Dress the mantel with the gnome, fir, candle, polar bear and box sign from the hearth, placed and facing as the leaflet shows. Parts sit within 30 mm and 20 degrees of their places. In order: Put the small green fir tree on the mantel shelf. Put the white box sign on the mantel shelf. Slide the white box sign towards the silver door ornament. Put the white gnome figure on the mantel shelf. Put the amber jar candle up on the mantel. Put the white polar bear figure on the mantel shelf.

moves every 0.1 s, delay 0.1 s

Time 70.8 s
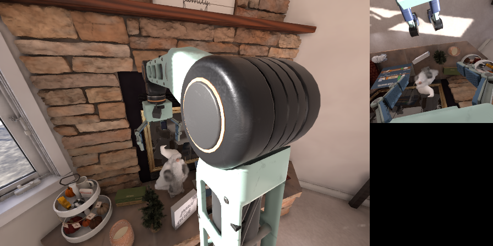C524 R478573361501600500410501455138e516510282 E474524

hold
B495499505
B482497519
B467493536
B455490549
B450489554
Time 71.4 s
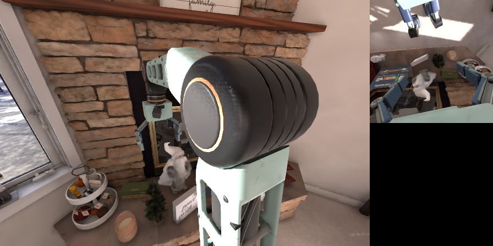C524 R478573361501600500410501455138e515510285 E474524

B453490551
B462492541
B477496525
hold
hold
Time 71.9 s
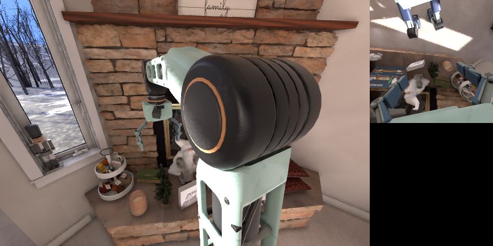C524 R478573361501600501411501455138e516509283 E474524

hold
hold
hold
E501500
E514504
E541510
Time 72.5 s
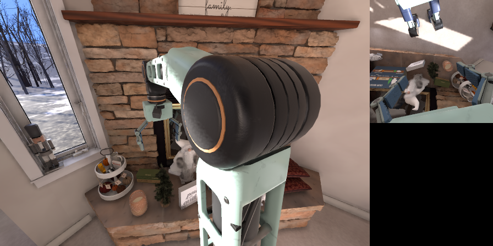C524 R478573361501600500410501456138e517509282 E474525

E571518
E590522
E586522
E561515
hold
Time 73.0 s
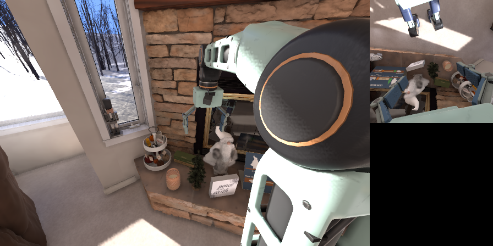C530 R528571361501600500400501492138e535508275 E496530

hold
hold
hold
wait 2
R498505497497497500477
R496510494494494500500
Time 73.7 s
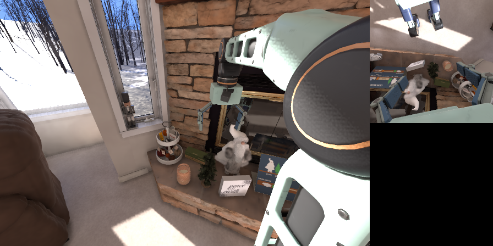C531 R538571359501600500400501499138e538507272 E500531

R495514493491491499500
R494516491488488499500
R494519492487487498500
R495520492488487498500
R495519493488486497500
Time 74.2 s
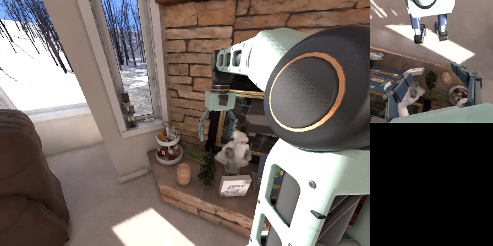C531 R535578355504598482402501481115e537509280 E500531

R495519495488486496500
R495520497488486496500
R497519497489486496500
R498519499490485495500
R498520500490485494500
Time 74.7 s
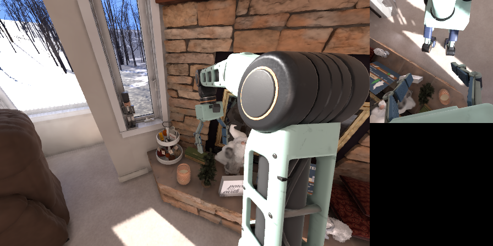C531 R533589353518592464410500456115e535513292 E500531

R498520501491485494500
R498520502491485494500
R499520502492485493500
R499521504492485493500
R499521505493485493500
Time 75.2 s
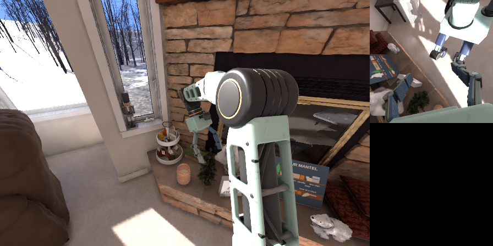C531 R532600354540581457426500432115e530519304 E500531

R500523506494484492500
R500523506495484492500
R501523508495484492500
R501524509495484492500
R500525509496484492500
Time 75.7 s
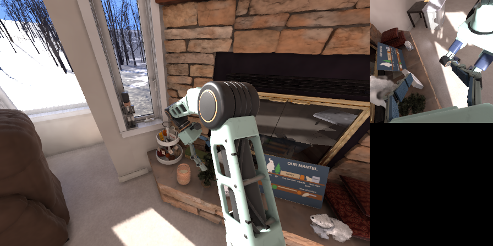C531 R532612357563569463449500414115e523526313 E500531

R500527510497483492500
R501527512497483492500
R501529513498483492500
R501530513499483493500
R501532513499483493500
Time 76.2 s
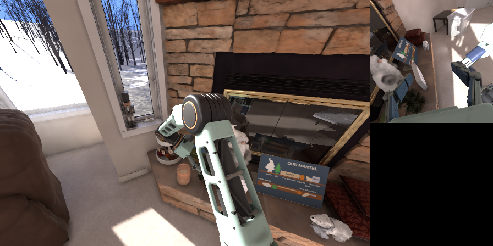C531 R532627364581555482478500402115e514534320 E500531

R501534514499483493500
R500537515500482493500
R500537516501482493500
R500541517501482494500
R500545517501482494500
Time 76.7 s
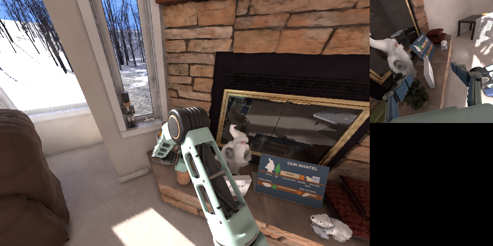C531 R532646372590543509510500401115e504546326 E500531

R499547517502483495500
R498550518502483496500e483540512
R498549517502484497500
R498551517501484497500
R497552516501485498500
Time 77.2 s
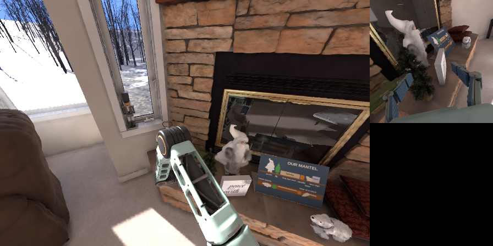C531 R531672381586533538540500408115e493567332 E500531

R497551514501487499500
R496552513501488499500
R496551513501488499500e494549501
R496546511501490500500
R496540509500492501500
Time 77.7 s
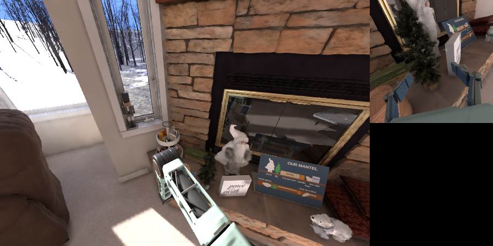C531 R529700389576529558561499420115e487594333 E500531

R496533507500493501500
R497526505500495501500
R498514502
R500504501
hold
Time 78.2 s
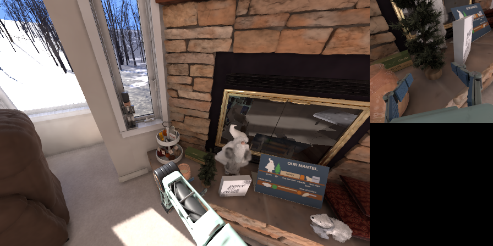C531 R527716392570529565568500427115e486610332 E500531

hold
hold
hold
R501511501
R502523502
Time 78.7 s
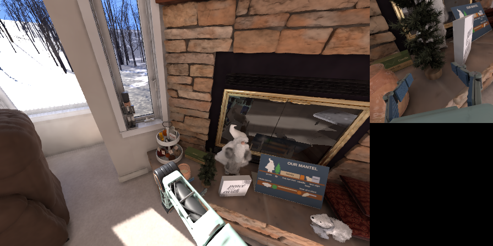C531 R527716392570529565568500427115e486610332 E500531

R504529504500499500500
R505528506
R509527509
R512523511
R514514513
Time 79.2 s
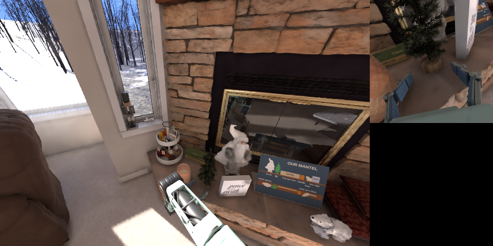C531 R530730395570529565568500427115e490625330 E500531

R515505515
R516500516e514500508
R516500515
R516500515
R515500515
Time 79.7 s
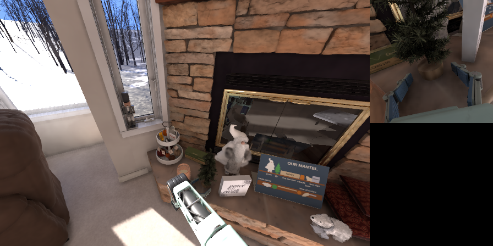C531 R539734403570529565568500427115e497629333 E500531

R515500514
R513500512
R507500507499499500500
hold
hold
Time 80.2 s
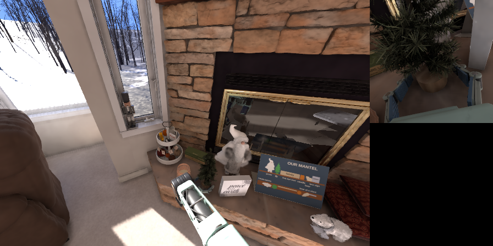C531 R546734410570529566569500427115e502631335 E500531

R500500500500500500460
R500500500501500500460
R500500500500500500460
R500500500500500500460
R500500500500500500460
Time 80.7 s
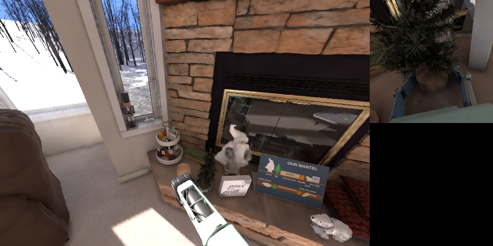C531 R546734410569529566569500428084e502631335 E500531

R500500500500500500460
R500500500500500500490
R500500500500500500490
R500500500500500500490
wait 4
R501489500
R501476500
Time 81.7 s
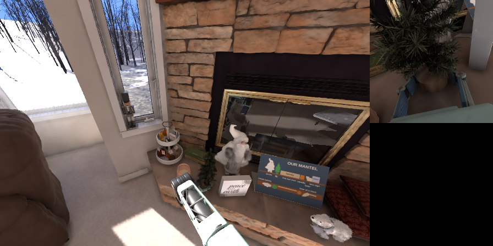C531 R546734410569529566569500428078e502631335 E500531

R500464501
R500458500500501500500
R499451502501502500500e494452508
R498448505e497450506
R495448511500503499500e498453503
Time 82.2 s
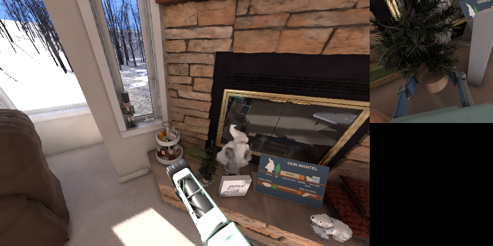C531 R546717410568530566570500428078e497610338 E500531

R491449518500503499500e500458501
R488452522500503500500
R488452524501503500500
R488454525501503500500
R488453525
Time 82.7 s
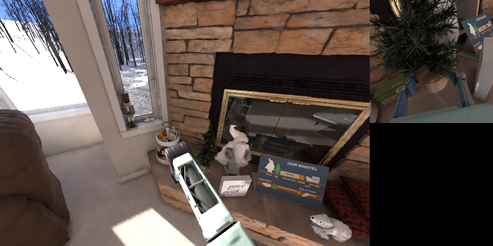C531 R541691418571530563566500425078e497587339 E500531

R488453525500501500500
R488453526
R489454526501501500500
R490453525e509481498
R491452524
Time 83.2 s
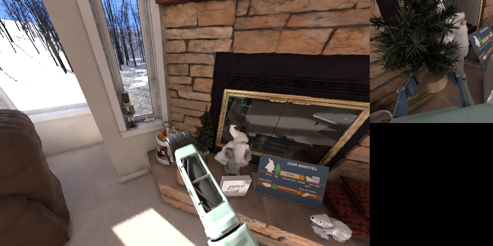C531 R534662433574530561564500423078e499574337 E500531

R492452524
R491452524501498500500
R493451524
R494449522501497499500
R494450521500497499500
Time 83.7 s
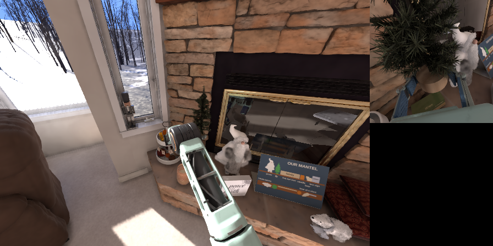C531 R530636446573530562564501423078e504564336 E500531

R494448521500497500500
R495449519501496500500
R497449517501495500500
R498449517501495500500
R498447515501495500500
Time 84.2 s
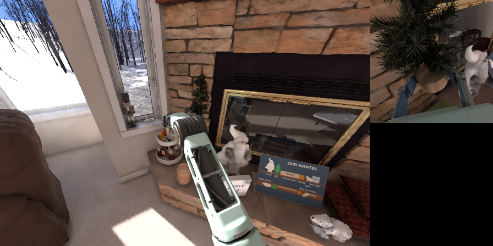C531 R528608456569529566569500428078e508555333 E500531

R498447513501495500500
R500446511501494500500
R502447509500493500500e515481494
R502445507500493500500
R503444505501493500500
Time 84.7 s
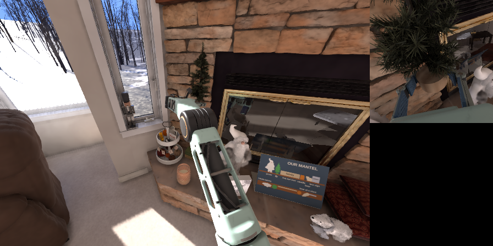C531 R527582462563530572575500434078e513547330 E500531

R502445501501492500500
R503446498501492500500
R504446495501491500500
R505446492501491500500
R504447487500492500500
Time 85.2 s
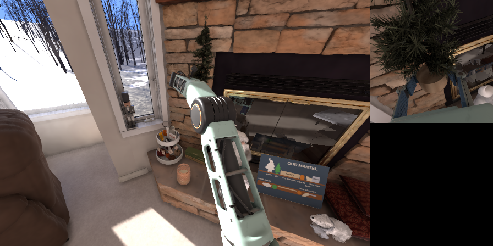C531 R529550463550529581585500447078e521535323 E500531

R503448484500492500500
R503449481501492500500
R503451477501493501500
R502453473500494501500
R501455469500494500500
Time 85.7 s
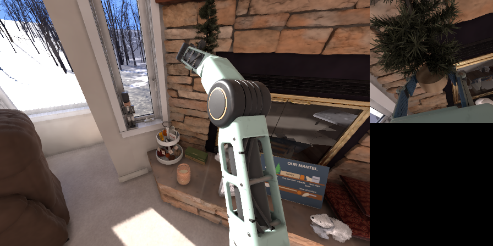C531 R531522454537529588592501461078e529523310 E500531

R498458466500495500500
R496462464500496500500
R495467465
R495472468500499500500
R494479474
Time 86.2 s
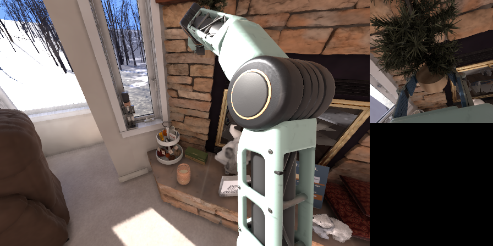C531 R530500435530529591595500469078e534513294 E500531

R496486479
R497492488
hold
hold
hold
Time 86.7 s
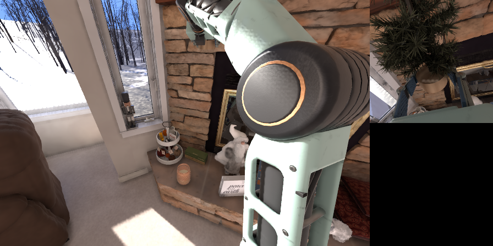C531 R528493426529529591595500469078e534511287 E500531

hold
hold
R500499500
R500496500e502497502
R500493500e502493502
R501489500e501488501
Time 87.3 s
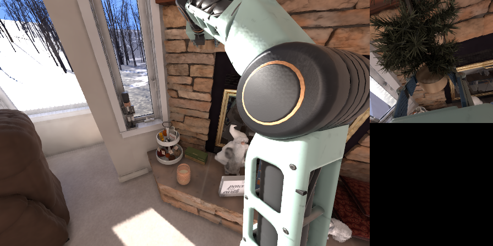C531 R528493426529529591595500469078e534511288 E500531

R500485499e500484500
R500481499e500481500
R500478499e500480501
R500475500e499481503
R500476500e499481503
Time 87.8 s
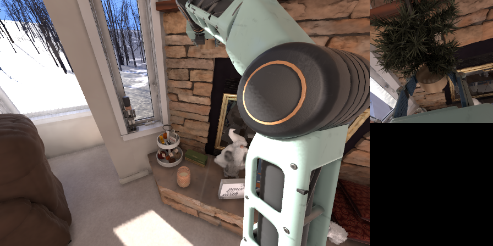C531 R528493426529529591595500469078e534511288 E500531

R500478500e500481502
R500479500500500500500e500481501
R500479500e500480500
R500479499e500479499
R500480499e500479498
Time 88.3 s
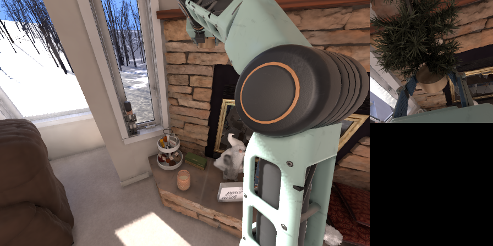C531 R528492426529529591595500469078e534513289 E500531

R500480499e500480499
R500480500e500480500
R500480500e500480500
R500479500e500480500
R500479500e500480500
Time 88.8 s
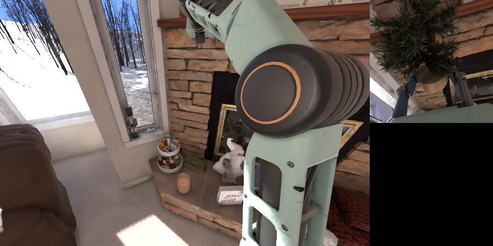C531 R528492426529529591595500469078e534513289 E500531

R500479500e500479500
R500479500e500479500
R500479499e500479499
R500479499e500479499
R500478499e500479500
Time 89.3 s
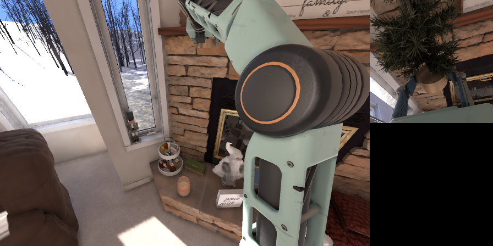C531 R528492426529529591595500469078e534512289 E500531

R500479500e500479500
R500479500e500479500
R500480500e500479499
R500479499e500479500
R500479499e500480500
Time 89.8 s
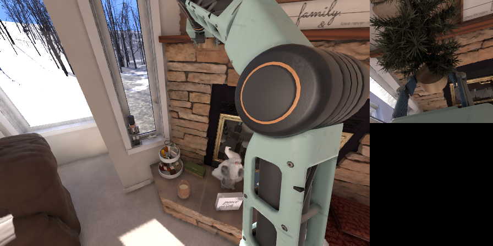C531 R528492426529529591595500469078e534512289 E500531

R500479500e500480501
R500479500e500479500
R500479500e500479500
R500479499e500480500
R500480500e500480499
